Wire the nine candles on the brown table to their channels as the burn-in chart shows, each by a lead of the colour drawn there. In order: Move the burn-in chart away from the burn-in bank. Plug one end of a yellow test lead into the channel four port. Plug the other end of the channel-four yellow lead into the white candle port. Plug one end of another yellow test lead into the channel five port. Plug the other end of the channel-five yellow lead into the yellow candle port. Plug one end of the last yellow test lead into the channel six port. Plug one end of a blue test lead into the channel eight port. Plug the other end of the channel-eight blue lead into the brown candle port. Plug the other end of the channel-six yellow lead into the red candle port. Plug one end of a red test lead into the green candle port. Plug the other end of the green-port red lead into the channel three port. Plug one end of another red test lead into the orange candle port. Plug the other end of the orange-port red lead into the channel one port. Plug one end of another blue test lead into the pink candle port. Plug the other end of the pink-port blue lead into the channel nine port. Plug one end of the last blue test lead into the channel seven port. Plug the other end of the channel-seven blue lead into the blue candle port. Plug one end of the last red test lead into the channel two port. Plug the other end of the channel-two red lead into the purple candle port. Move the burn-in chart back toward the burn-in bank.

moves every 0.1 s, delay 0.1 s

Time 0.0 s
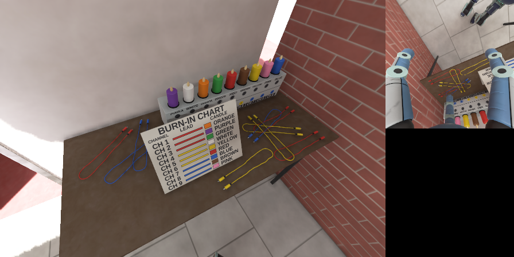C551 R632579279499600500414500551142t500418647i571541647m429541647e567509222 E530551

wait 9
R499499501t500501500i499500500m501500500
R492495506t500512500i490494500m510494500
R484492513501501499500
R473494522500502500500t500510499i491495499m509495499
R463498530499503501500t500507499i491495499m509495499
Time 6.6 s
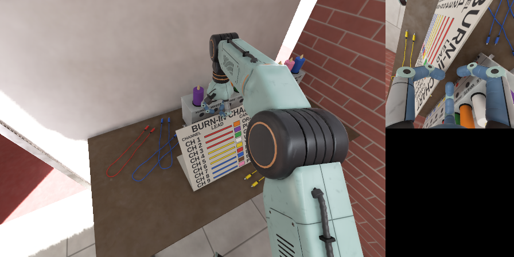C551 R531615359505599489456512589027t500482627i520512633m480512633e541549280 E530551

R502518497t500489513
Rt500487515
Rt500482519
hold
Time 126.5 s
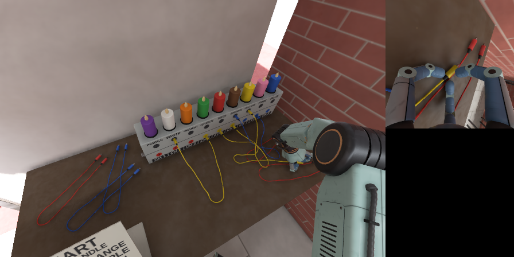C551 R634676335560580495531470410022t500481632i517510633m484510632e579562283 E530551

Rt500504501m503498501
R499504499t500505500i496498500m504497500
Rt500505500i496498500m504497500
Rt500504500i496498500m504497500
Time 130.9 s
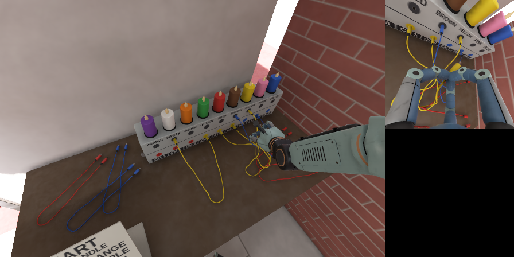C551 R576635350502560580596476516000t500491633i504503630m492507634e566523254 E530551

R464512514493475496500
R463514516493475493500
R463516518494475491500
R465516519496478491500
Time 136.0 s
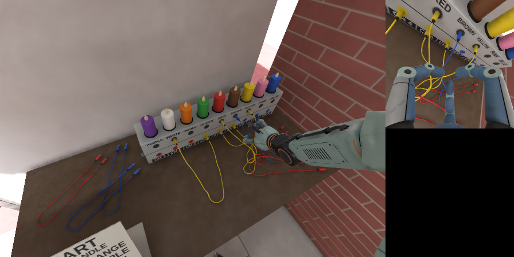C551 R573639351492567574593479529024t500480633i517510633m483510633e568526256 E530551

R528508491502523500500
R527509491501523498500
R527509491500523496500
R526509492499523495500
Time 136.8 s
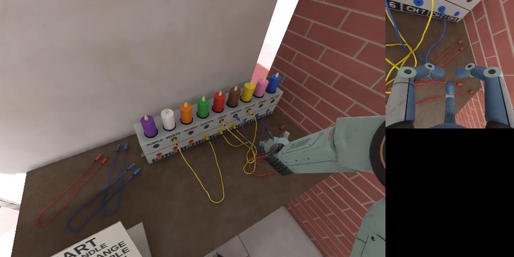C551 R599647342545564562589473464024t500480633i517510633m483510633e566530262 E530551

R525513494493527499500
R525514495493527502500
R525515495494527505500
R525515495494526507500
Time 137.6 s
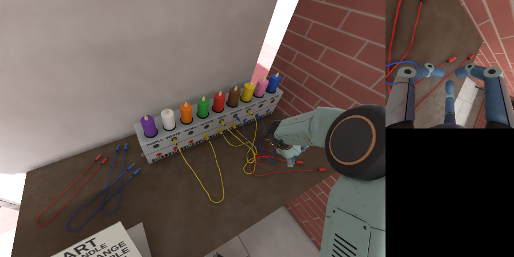C551 R620659336562578507548469418024t500480633i517510633m483510633e570545275 E530551

hold
R502501500
hold
hold
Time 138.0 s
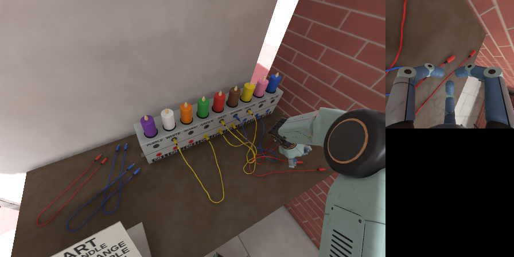C551 R624662335560580502543470415024t500480633i517510633m483510633e573548276 E530551

R504508501500502500500
R509517501500505500500
R514523501500506500500
R515524502500507500500
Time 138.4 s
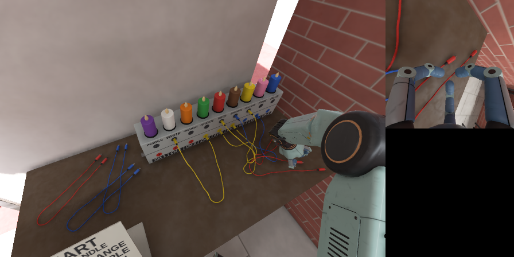C551 R626666335560580500540470414024t500480633i517510633m483510633e574551278 E530551

R513521501500506500500
R511517500500504500500
R508512500
R506509500
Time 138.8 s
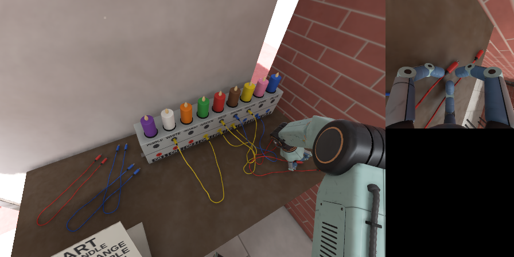C551 R632675335560580495533470411024t500480633i517510633m483510633e577561282 E530551

hold
hold
Rt500504501i496497500m504497500
hold
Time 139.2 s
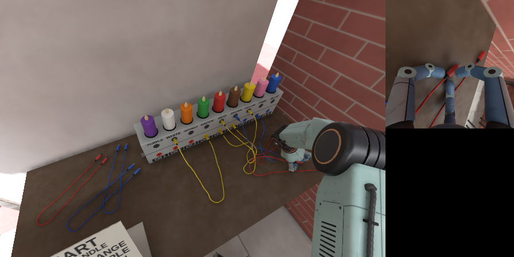C551 R633676336559580495533470410023t500481632i517510633m483510632e579562283 E530551

Rt500504501i495497500m504497500
R501503499t500504500i495497500m504497500
Rt500504500i495497500m504497500
Rt500504500i495497500m504497500
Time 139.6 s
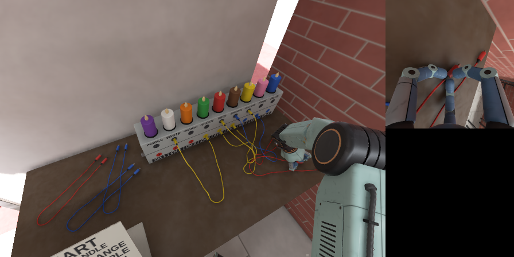C551 R633676336559580495533470410012t500486633i512507633m488508633e579562282 E530551

Rt500504500i499500500m500499500
Rt500503498i494497496m505497496
R501502499i494496495
R501499499i495496496
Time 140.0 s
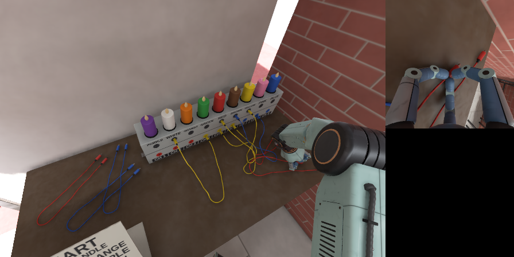C551 R633676336560580495533470410008t500489633i510507633m489507633e578562283 E530551

R501496499i497498499
R501492500t500503498
R500488500t500503497m505496496
R500484500t500505496i497499499m506495495
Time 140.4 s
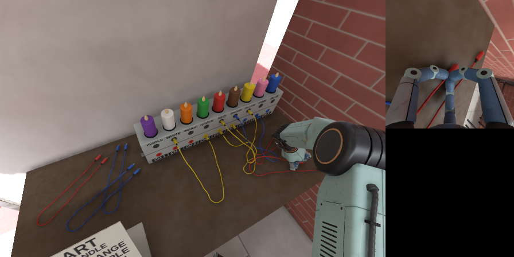C551 R633675335560580495533470410004t500489632i507504631m491506632e578561282 E530551

R500482500t500505497i497498499m506494496
R500483500i495497496m507495495
R500485500t500506497i495497496m508494495
R499491500500501500500t500507496i494497496m509494494
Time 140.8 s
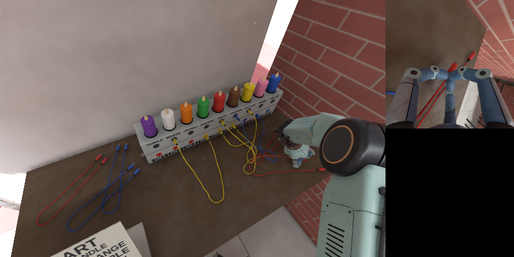C551 R633668335560580495533470410002t500489632i506503630m492506632e578556280 E530551

Ri494497496m509493493
Rt500508495i493496495m510493492
Rt500509494i492496494m511492491
R500498500i491495493m512492490
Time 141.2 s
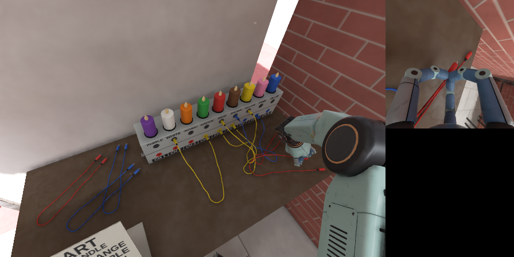C551 R633665335560580494532470410001t500490633i505503630m492506633e577555279 E530551

R500488500501500499500t500510493m513491489
R499476500503499499500i490494493
R495463500504497497500t500511492i489494492m514490488
R491454500504495495500
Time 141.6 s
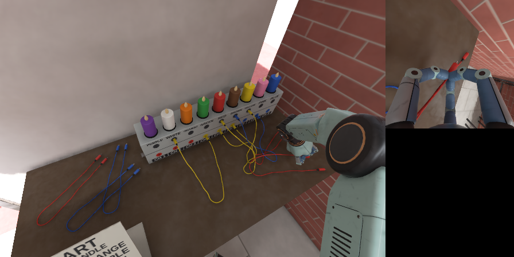C551 R633660335560580497532472410001t500490633i505503630m492506633e576551277 E530551

R483450500505491492500t500512491i488493490m516490486
R475451501505486488500
R467459502505481487500t500513490i487493488m517489484
R464470502505478487500t500514490i486492488
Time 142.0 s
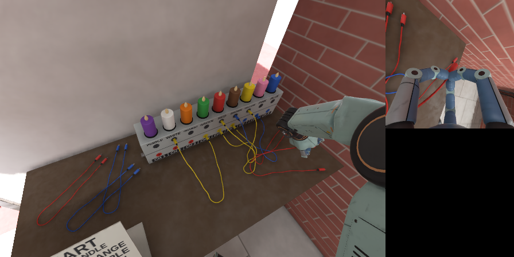C551 R626639336569571511542474413001t500490633i505502630m492506633e569535267 E530551

R463479502505476488500t500514489i486492487m518488483
R463485503505475491500t500515489i485491487
R461491503505474494500t500515488i484491485m519487481
R459495503506474496500t500516488m520487481
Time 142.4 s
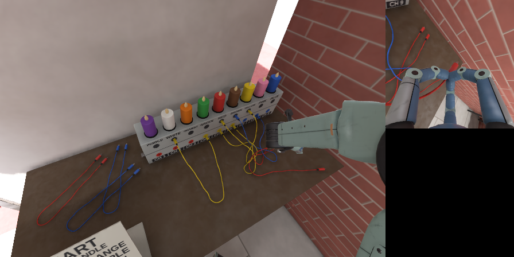C551 R610628338571557542565471430001t500490633i504503630m492506633e562525257 E530551

R458498504506473499500t500516487i483490484m521487480
R458501504505473502500t500517487m521486479
R458504504504473504500t500517486i482489483m522486478
R458505505503474506500
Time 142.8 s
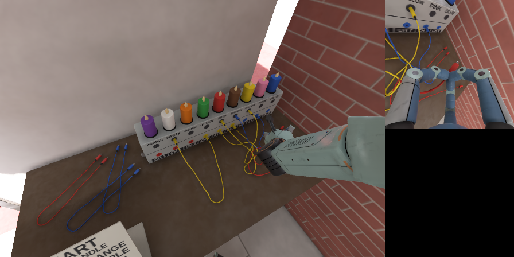C551 R591627340549551570587474458001t500491633i504503630m492506634e560520251 E530551

R457507506502474507500i481489482m522485477
R457509507501475508500
R457512507499475509500
R456513508497474509500
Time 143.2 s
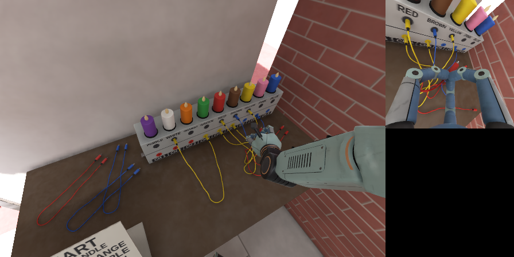C551 R571630343515552584598484492000t500491633i504503631m492506634e561520250 E530551

R456514509495473507500
R456516511495473506500t500518485
R455518513494474504500
R454520515494474502500
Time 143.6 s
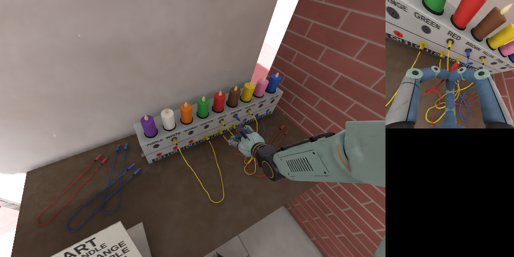C551 R550636346477557579595495530000t500491633i504503631m492506634e562524256 E530551

R459520517495476500500
R465519518496480499500
R474514519499487499500
R484509516501493499500
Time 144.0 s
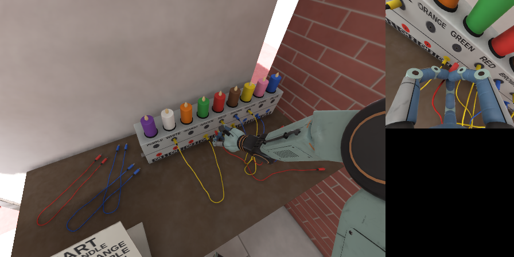C551 R532644352453562562579500561000t500491633i504503631m492506634e560532266 E530551

R492503510
Rt500515488i485491486m519487481
Rt500514490i487492489m517488484
hold
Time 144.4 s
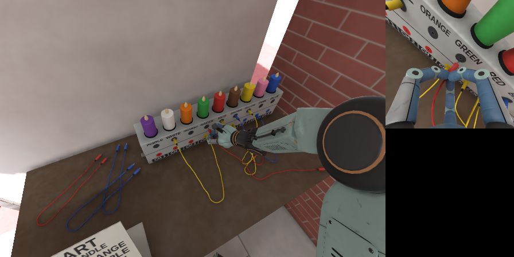C551 R527647356449562560576499566000t500491633i504503631m492506634e559536270 E530551

hold
R498501504498498499500
R497501507497497498500
R498501508497498498500
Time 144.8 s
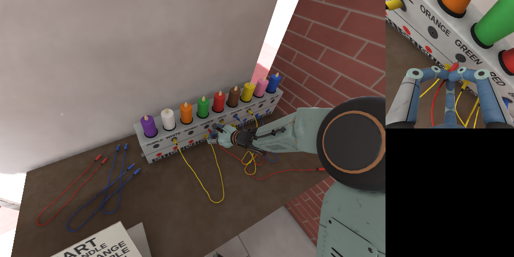C551 R527647357449563558575499566000t500491634i504503631m492506634e559536270 E530551

R498500506
R497500505500500500500
R497499505
R497499506
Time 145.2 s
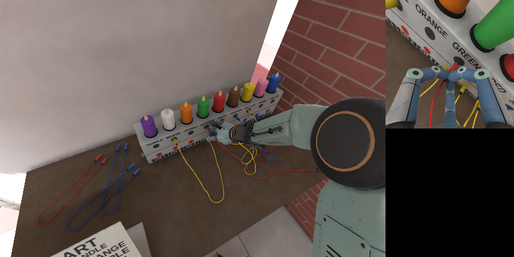C551 R526647359449565556574500568000t500491634i504503631m492506634e558538271 E530551

R496500508t500516488i484491486m520487481
R495500509t500517486i483490483m521486478
R495500510t500519484i481489481m523485476
R496501509
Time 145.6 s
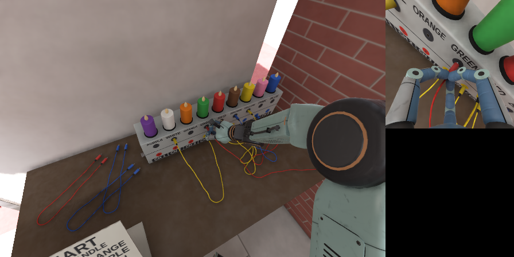C551 R525647361449565556573499568000t500491634i504503631m492506634e558538272 E530551

R498500506
R499501504
R500501501
R501501499
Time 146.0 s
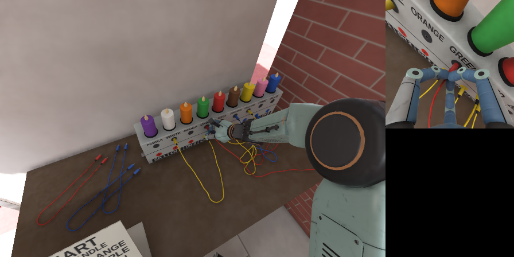C551 R524647362449565556574499568000t500491634i504503630m492506634e558539273 E530551

R501501498
R501500498t500517486i483490483m522486478
Rt500518485i482489482m522486477
Rt500518484i481489481m523485475
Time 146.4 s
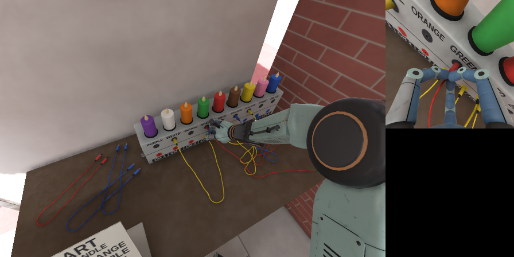C551 R525647361449565556574499568000t500491634i504503631m492506634e558538272 E530551

R501500499
hold
hold
hold
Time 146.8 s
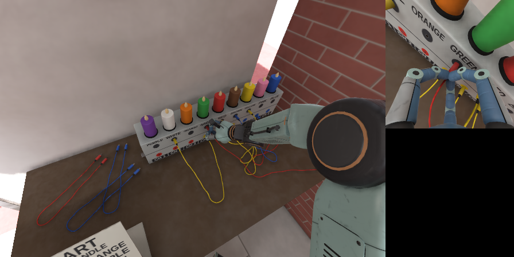C551 R525647361449565556574499568000t500491634i504503631m492506634e558538272 E530551

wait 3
R500500500t500518485m522485476
Rt500511489i488493487m516489483
R501499497t500499496i501500497m502497493
R504498493t500490499i512506501m492503498
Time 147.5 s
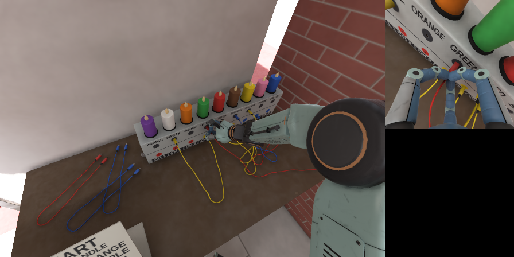C551 R525647361449565556574499568000t500491633i504503631m492506634e558538272 E530551

R508494489t500489500i512507502m490504499
R510490487m491504502
R514488487500501500500
R520486487500504500500
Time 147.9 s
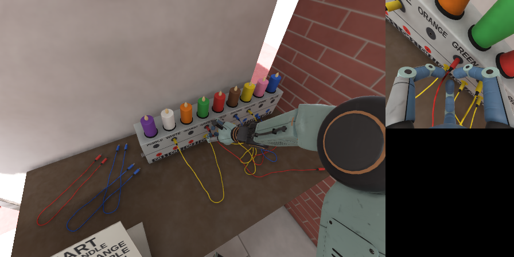C551 R528645357449565556574499568020t500481632i515508632m484509632e559535269 E530551

R531486484500509500500
R543488482501514501500
R550492482502519502500t500501500
R554496483504524502500
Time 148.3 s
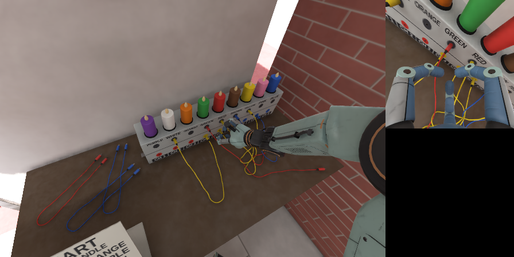C551 R541639351456564563582499557023t500480632i517509632m483510632e564528261 E530551

R554499484504527500500
R552502486504527497500
R549504488503527495500
R548505489501526493500
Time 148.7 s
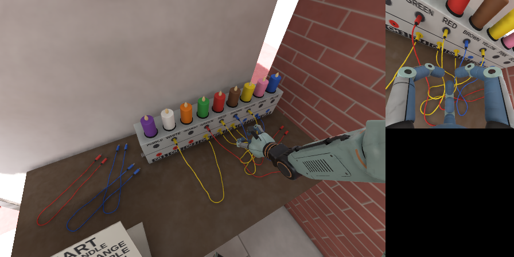C551 R565638344483560578597497524023t500480632i517510632m483510633e567524255 E530551

R547507489499526491500
R545508489498525490500
R544510490496525490500
R544510491494525490500
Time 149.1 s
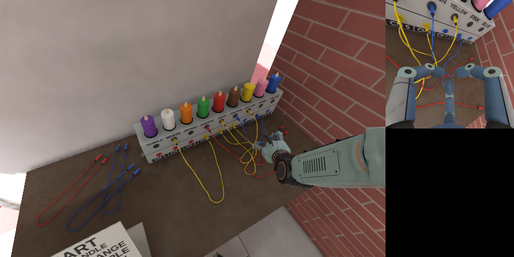C551 R586641339519560578598486487023t500481632i517510632m483510633e567524255 E530551

R543511491493525491500
R542511492492525492500
R543512492492527494500
R542513493492527497500
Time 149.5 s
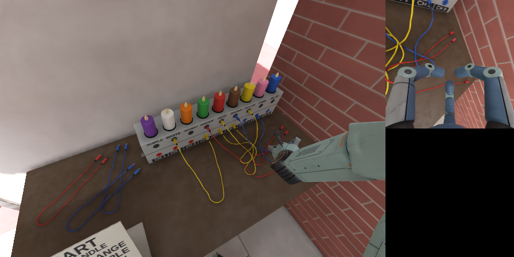C551 R604644335548561562587473459023t500481632i517510632m483510633e568528260 E530551

R542515493492527501500
R542516494492528504500
R541516494494527506500
R540517495496526509500
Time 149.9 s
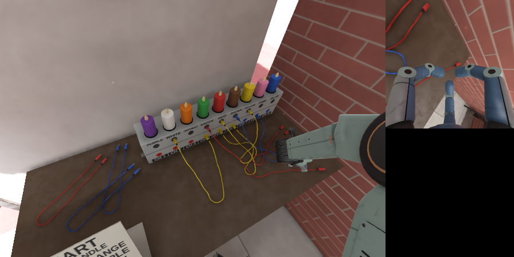C551 R626651330569567526561464430023t500481632i517510632m483510633e571536267 E530551

R537517495498523510500
R533516495499519510500
R526515496500513507500
R519513497501508504500
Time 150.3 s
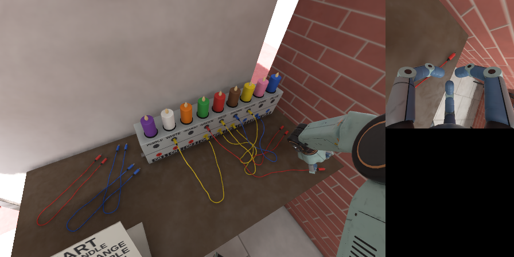C551 R642659327563577500539468414023t500481632i517510632m483510633e580546272 E530551

R510507498
R503502499500501501500
hold
hold
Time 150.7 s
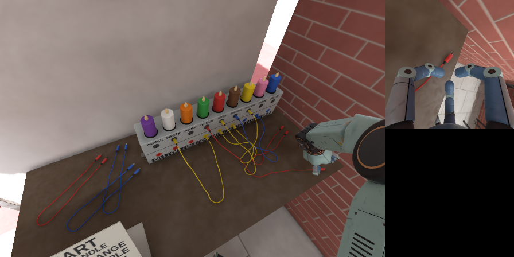C551 R647662326560580496534470411023t500481632i517510632m483510633e584550273 E530551

R504508500500497499500
R508517500500494499500
R512523500500492500500
R514524500500491500500
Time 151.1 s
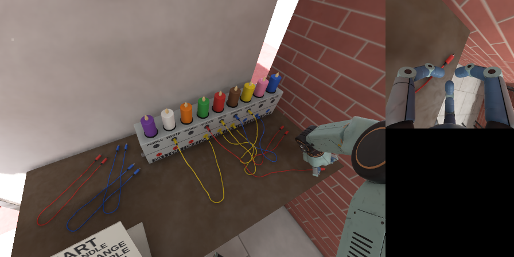C551 R649666326560580498537470412023t500481632i517510632m483510633e586552274 E530551

R513521500500492500500
R511517500500494500500
R509512500
R505509500
